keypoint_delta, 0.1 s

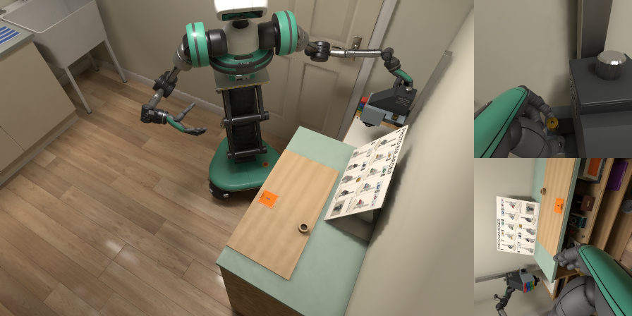R -207 961 925, 91 -16 38, 39 65 -65, 96, tips 15 -12 123, 21 106 124, 4 106 125, -13 107 122, -28 104 102. L 783 1108 1171, -9 87 -48, -97 5 26, 14, tips 15 -29 124, 14 -75 127, 6 -43 74, -10 -40 66, -21 -39 60. Base. Camera 2064, -3 81 59, 100 4 0

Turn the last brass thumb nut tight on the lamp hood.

R499501499500499500500499500t500500500i500500500 L501501485505500499493501501t500500500i502514498m500500500r500500499l500500500 B500500500
